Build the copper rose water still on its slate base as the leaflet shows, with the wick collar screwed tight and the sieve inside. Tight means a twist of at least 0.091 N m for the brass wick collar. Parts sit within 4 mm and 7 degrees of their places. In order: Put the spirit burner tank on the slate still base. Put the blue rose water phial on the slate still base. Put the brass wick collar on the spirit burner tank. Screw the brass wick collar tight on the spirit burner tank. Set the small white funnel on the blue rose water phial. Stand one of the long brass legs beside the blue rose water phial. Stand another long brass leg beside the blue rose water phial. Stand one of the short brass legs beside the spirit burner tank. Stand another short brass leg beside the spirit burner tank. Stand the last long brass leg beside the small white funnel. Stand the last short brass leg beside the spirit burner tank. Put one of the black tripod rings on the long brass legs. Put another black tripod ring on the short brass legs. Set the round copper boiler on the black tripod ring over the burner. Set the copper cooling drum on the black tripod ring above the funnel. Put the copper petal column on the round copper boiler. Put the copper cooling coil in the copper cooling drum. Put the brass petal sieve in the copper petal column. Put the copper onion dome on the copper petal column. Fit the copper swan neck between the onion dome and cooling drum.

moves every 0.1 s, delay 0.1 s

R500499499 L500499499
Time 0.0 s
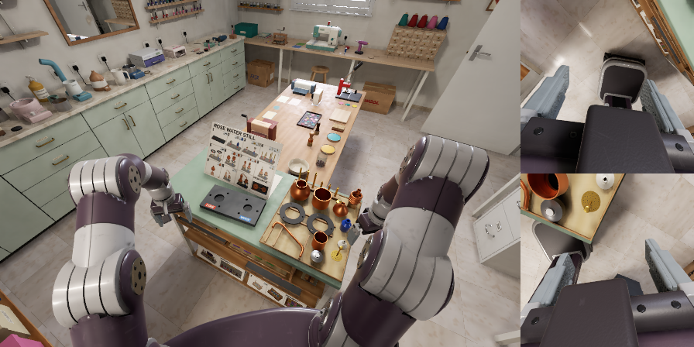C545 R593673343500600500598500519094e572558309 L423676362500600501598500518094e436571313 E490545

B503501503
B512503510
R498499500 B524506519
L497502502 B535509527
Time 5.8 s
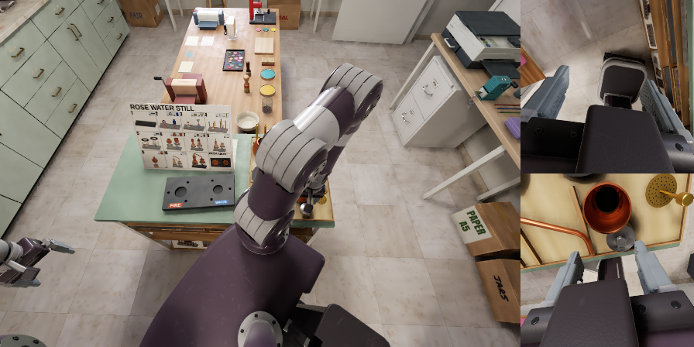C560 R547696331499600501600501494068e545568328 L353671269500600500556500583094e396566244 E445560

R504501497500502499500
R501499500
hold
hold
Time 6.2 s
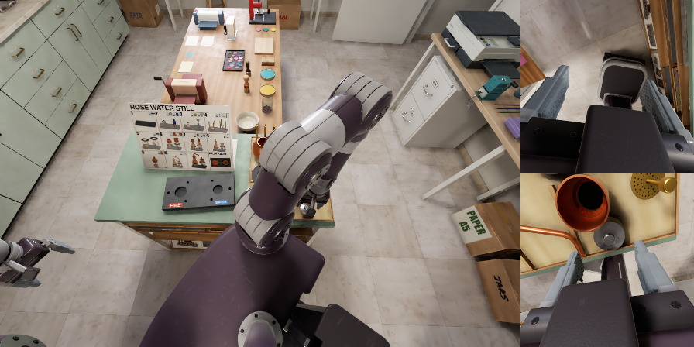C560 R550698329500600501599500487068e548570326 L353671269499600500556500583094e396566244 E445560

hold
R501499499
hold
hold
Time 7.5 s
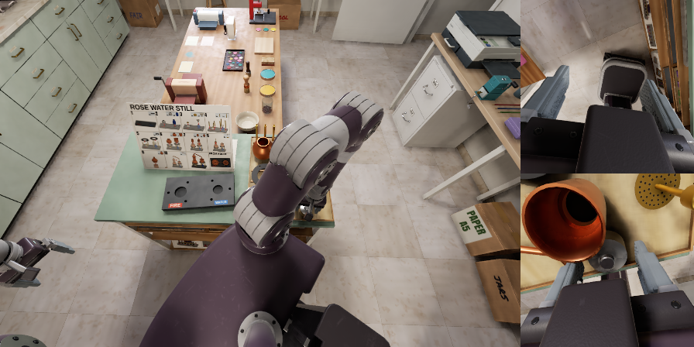C560 R551712329500600500599500486068e552584330 L352671269499600500556500583094e396566243 E445560

hold
R500499499500500499460
R500499499500500499460
R499499499500500500460
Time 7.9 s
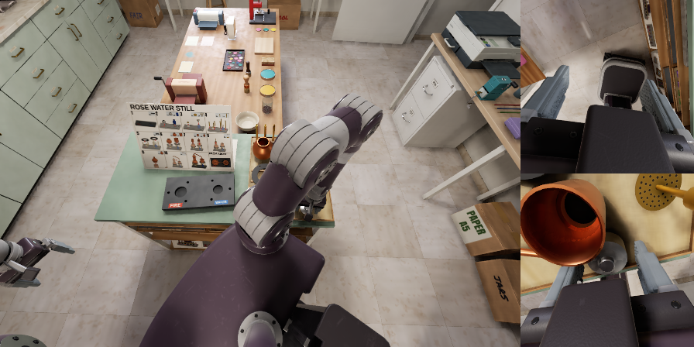C560 R551712330501600500599499486066e552585330 L353671269499600500556500583094e396566244 E445560

R500499499500500501490
R500499499500500500490
R500499499500500500490
hold
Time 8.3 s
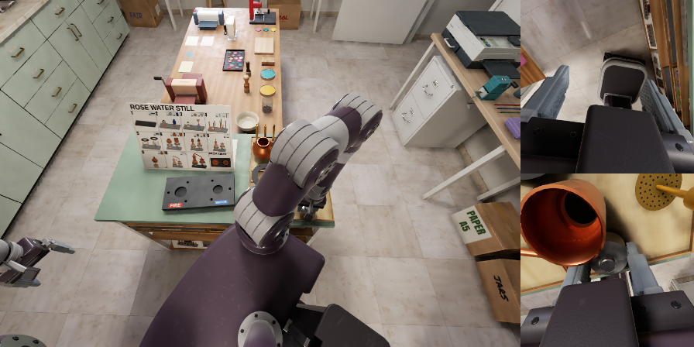C560 R551712330501600500599499486049e552585330 L353671269499600500556500583094e396566244 E445560

hold
hold
hold
R500487499
R500472499
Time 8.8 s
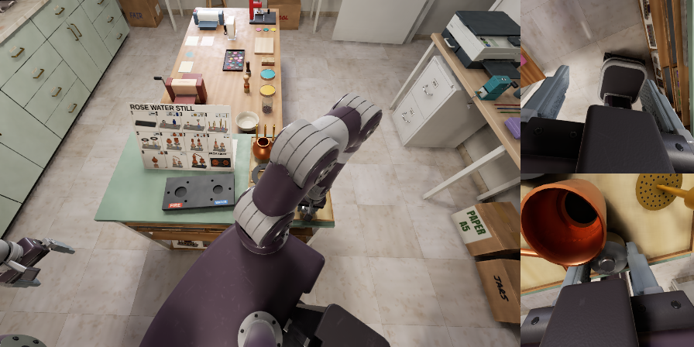C560 R551712329500600500599500486049e552585330 L353671269499600500556500583094e396566243 E445560

R500459499
R497452500500499500500e486454489 Le500500501
R485457505500495500500e481459500 Le500501500
R471468511500490501500e474469511 Le500502500
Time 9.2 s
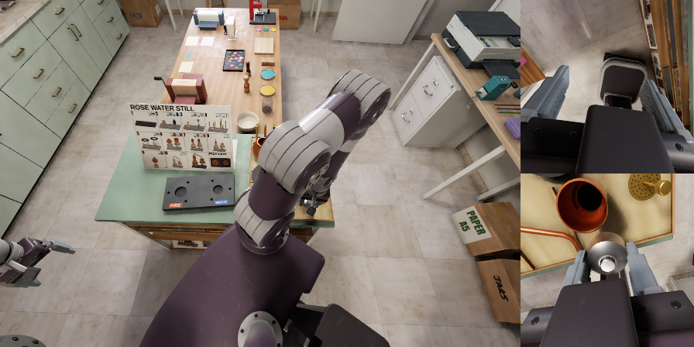C560 R550694330501600500599499488049e547570327 L353671269499600500556500583094e396567244 E445560

R461485516500485501500e469485521 Le501502500
R456496518500483501500
R453502517500482501500
R453503515500481501500
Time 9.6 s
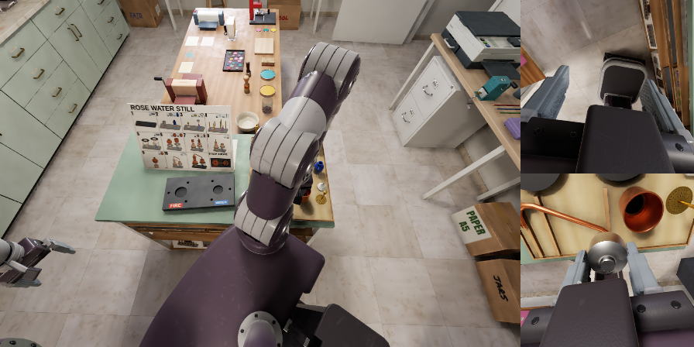C560 R532689337501600500600499510049e533561334 L353671269499600500556500583094e396567243 E445560

R454504513501481501500
R455505512501481501500
R453505511500482502500
R450505511500482502500
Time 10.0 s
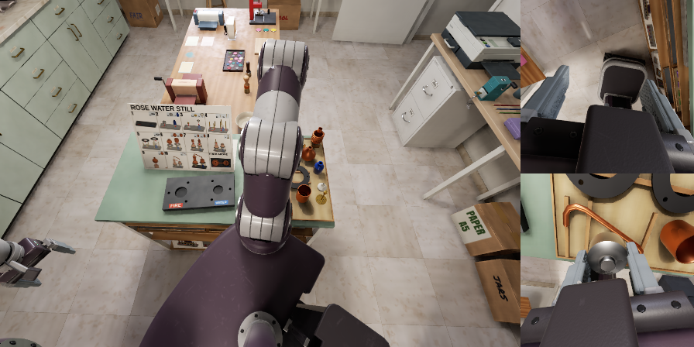C560 R512691343501600500593499537049e514564342 L353671269499600500556500583094e396567243 E445560

R450506511500482501500
R449506510501483501500
R448506509501485501500
R449506508500486501500e456507499 Le500502500
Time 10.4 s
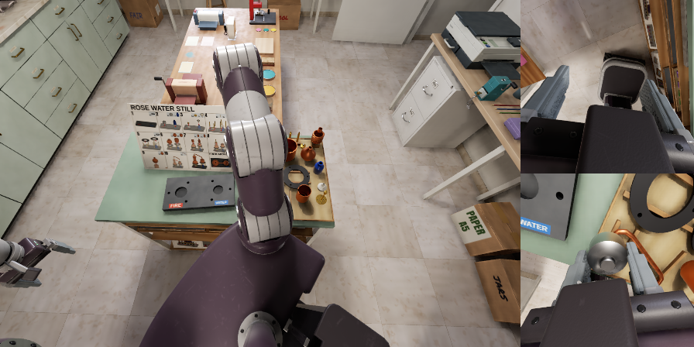C560 R490694348501600500581499559049e493566344 L353671269499600500556500583094e397567243 E445560

R449506506500488501500e459508497
R449505506500489501500e464509489 Le500500500
R447505505500490501500e467510484 Le499499500
R447504504501492501500
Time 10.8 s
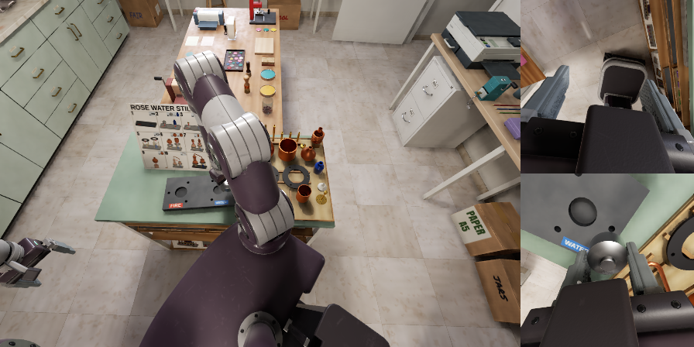C560 R464697350500600500568500573049e471571340 L353671269499600500556500583094e397567243 E445560

R447505501501493501500
R446505500500493501500
R446506498500494500500
R446506497500496501500
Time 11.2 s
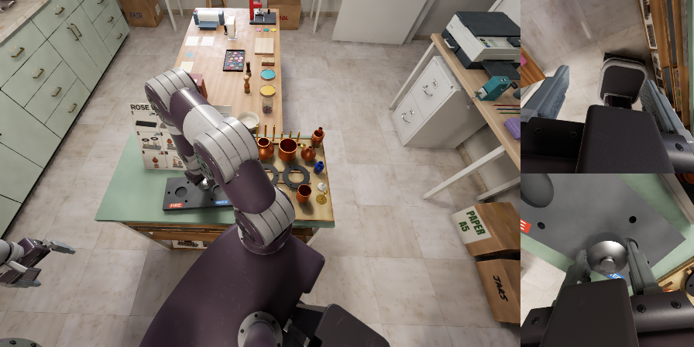C560 R444700351501600500561500579049e461575336 L353671269499600500556500583094e397567243 E445560

R447506497500497501500
R450506497500497501500
R461509497
R475511497500499501500
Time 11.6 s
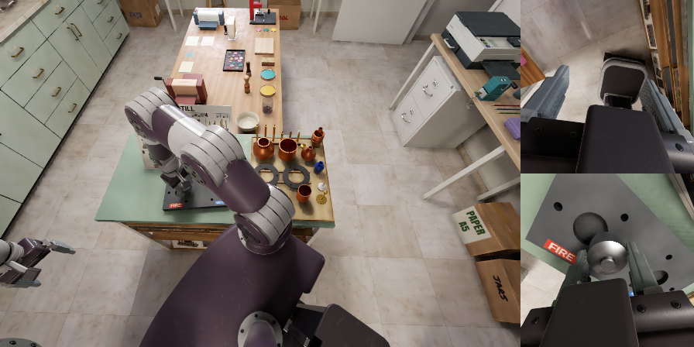C560 R423703350501600500558499582049e450582331 L353671269499600500556500583094e397566243 E445560

R488507498
hold
hold
hold
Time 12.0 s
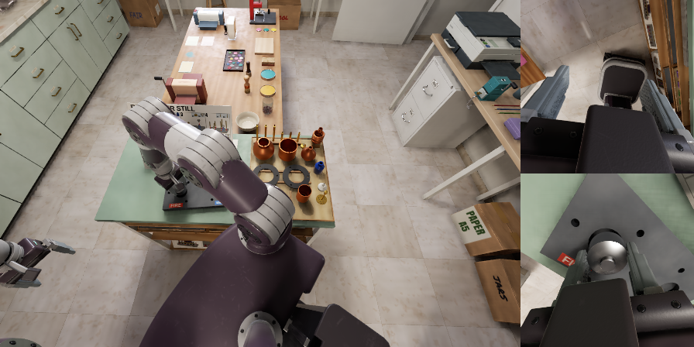C560 R418706349500600500557500582049e446587329 L353671269499600500556500583094e397566243 E445560

R500503499
R499508498
R500510498
R500509499
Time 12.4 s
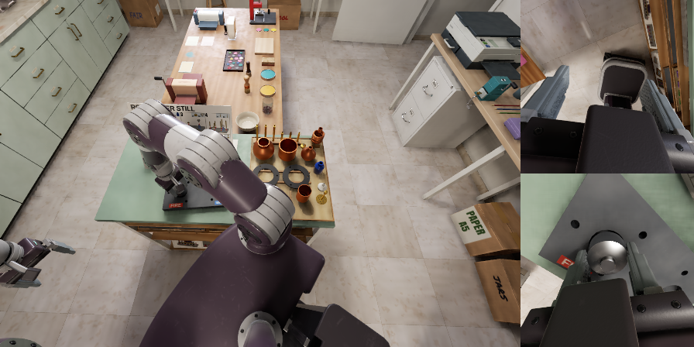C560 R418708349501600500557500582049e446589330 L353671269499600500556500583094e397567243 E445560

R501509499
R501508499
R501505500
hold
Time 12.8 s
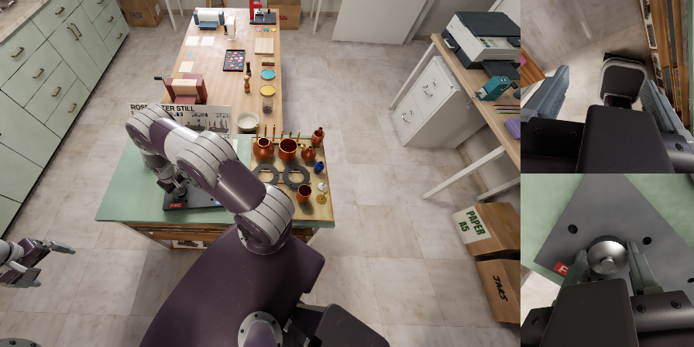C560 R418712348500600500557500582049e445593330 L353671269499600500556500583094e397567243 E445560

hold
hold
R501501500500500500515
R501501500500500501513
hold
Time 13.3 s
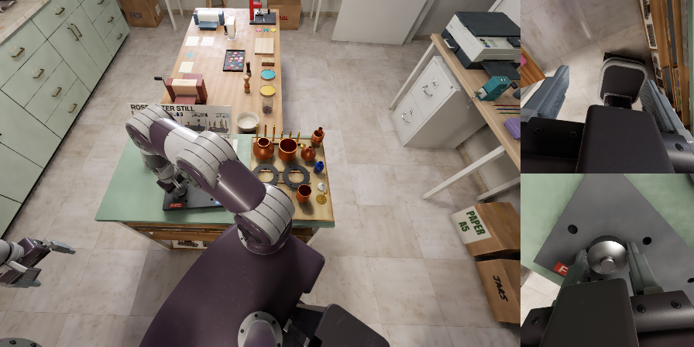C560 R417712349501600500557500582054e445593330 L353671269499600500556500583094e397567243 E445560

hold
hold
hold
hold
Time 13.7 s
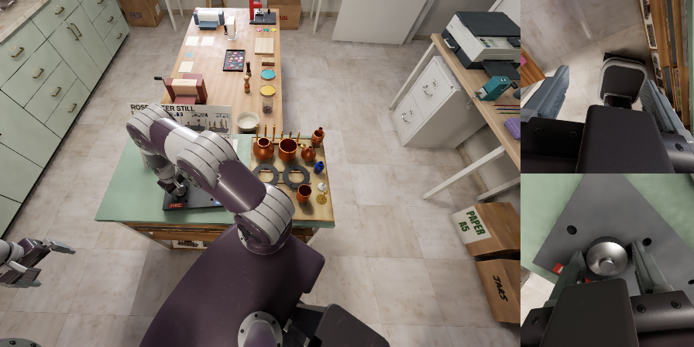C560 R418713349500600500557500582062e445593330 L353671269499600500556500583094e397567243 E445560

hold
R501486500
R505473500
R520470502500504500500
R537473506501508500500
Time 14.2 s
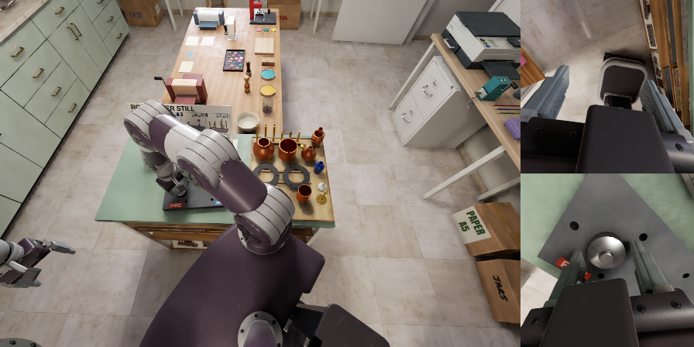C560 R418707349499600500557500582062e447588329 L353671269500600500556500583094e397567243 E445560

R548481509501510500500
R553489509500512500500
R554493509500514500500
R555494510500515500500
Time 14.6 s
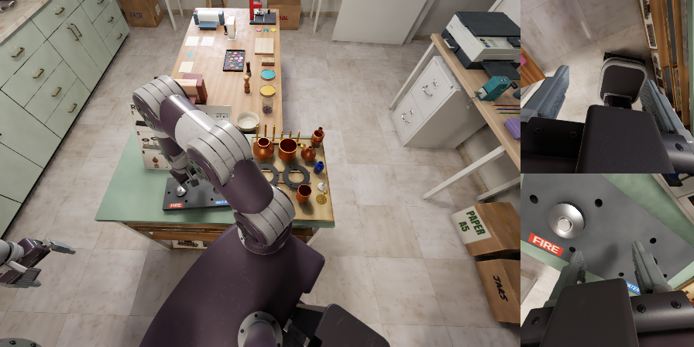C560 R439698353498600501570500571062e460575335 L353671269500600500556500583094e397567243 E445560

R555494509501516500500
R555495509501516500500
R554495509501517500500
R555496510501519500500
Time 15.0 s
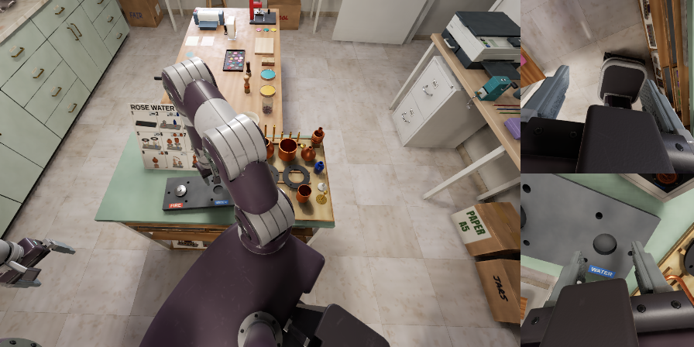C560 R459696357498600503583501556062e471571340 L353671269500600500556500583094e397567243 E445560

R554496509501519500500
R553496509501519500500
R553497509501519500500
R552497508501519500500
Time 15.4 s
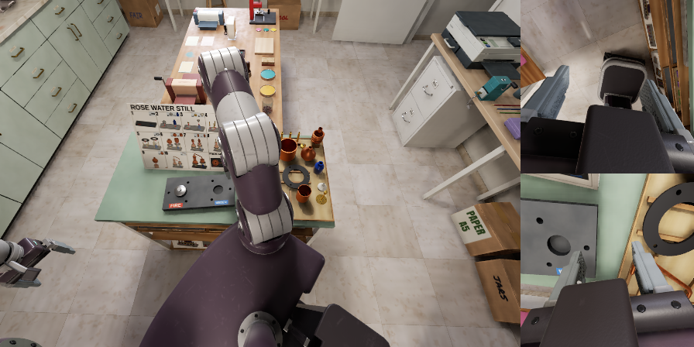C560 R484694362498600505596500527062e492568346 L353671269500600500556500583094e397567243 E445560

R553497508501519500500
R553497508501519500500
R554496508501519500500
R556496508501519500500
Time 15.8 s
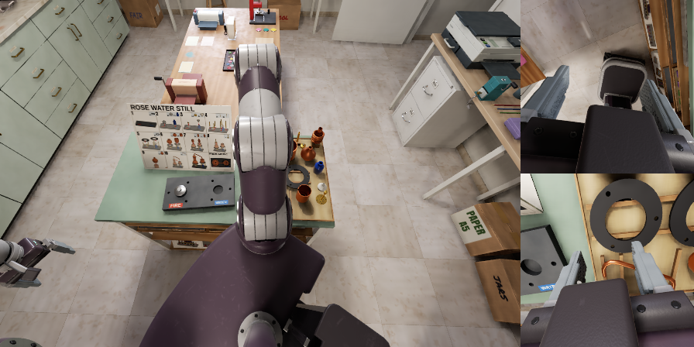C560 R503693366500600506600500503062e504568347 L353671269500600500556500583094e397567243 E445560

R556497508501518500500
R557497509501518499500
R557496509501517499500
R556497508501516499500
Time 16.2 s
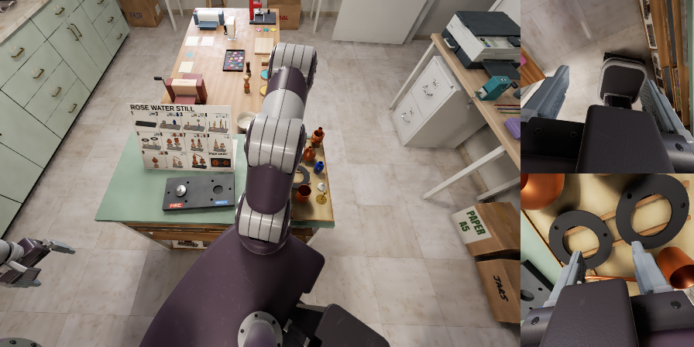C560 R526692371501600508597501476062e521568346 L353671269500600500556500583094e396567243 E445560

R556497509502515499500
R556498509501514498500
R556499508501513498500
R554499508501512498500
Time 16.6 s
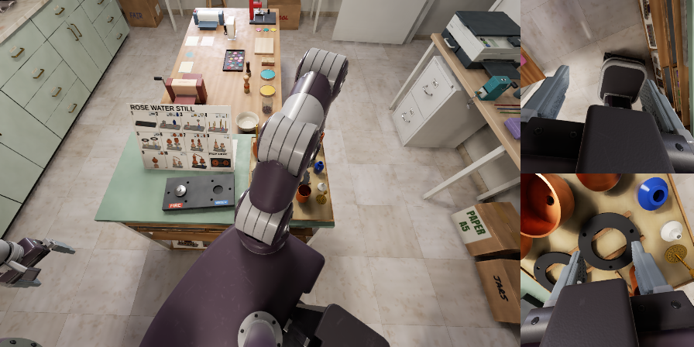C560 R550691376503600509589501455062e535570344 L353671269499600500556500583094e396567243 E445560

R543499507501509499500
R531499504501506499500
R517499501
hold
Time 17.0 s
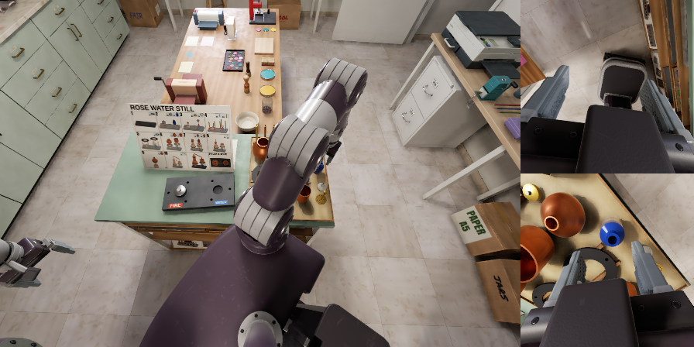C560 R568691379505599509582501443062e544574343 L352671269499600500556500583094e396567243 E445560

hold
hold
hold
hold
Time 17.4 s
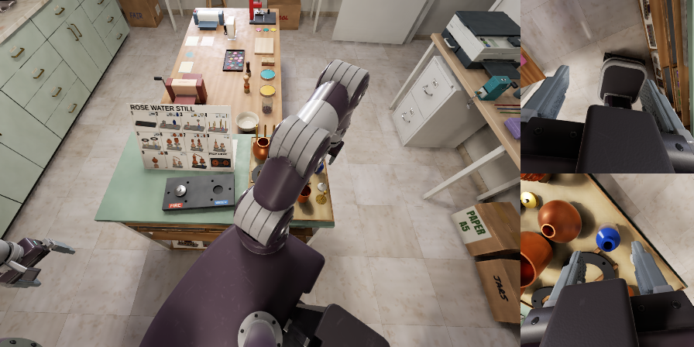C560 R570691379506599509582500443062e545575343 L353671269499600500556500583094e396567243 E445560

R500508499
R500519499
R500526499
R500529499
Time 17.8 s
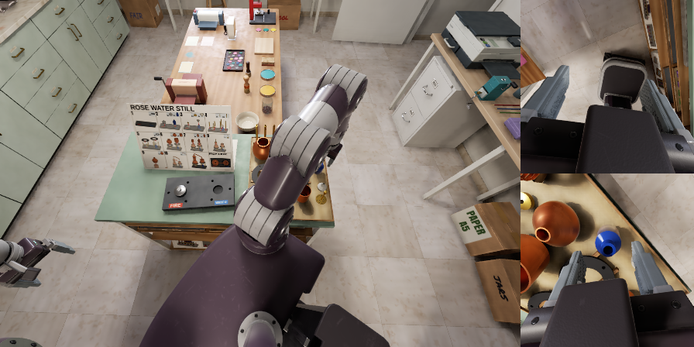C560 R570698379506599509582500443062e546581345 L353671269499600500556500583094e396567243 E445560

R500528499500500500500
R500525498
R500520498
R500513498
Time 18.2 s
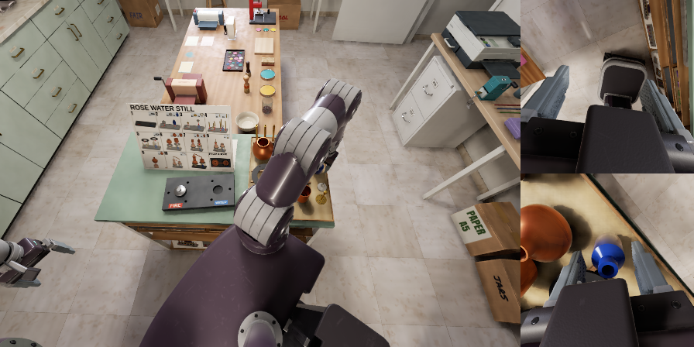C560 R569709379506599508582500443062e548589347 L352671269499600500556500583094e396567243 E445560

R500506499
hold
hold
R501499499500500500460
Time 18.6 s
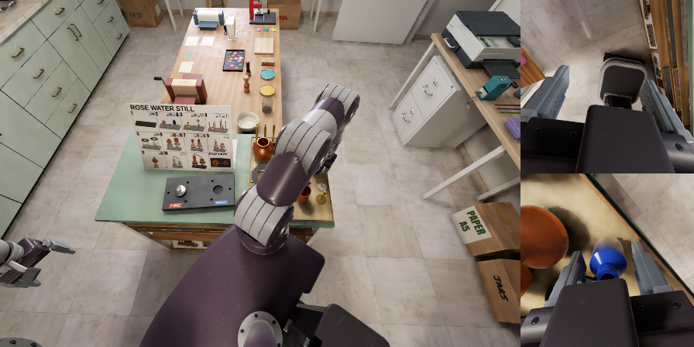C560 R569712379506599509582500443062e548592348 L352671269499600500556500583094e396567243 E445560

R501499499500500500460
R500499499500500500460
R500499499500500500490
R500499498500500500490
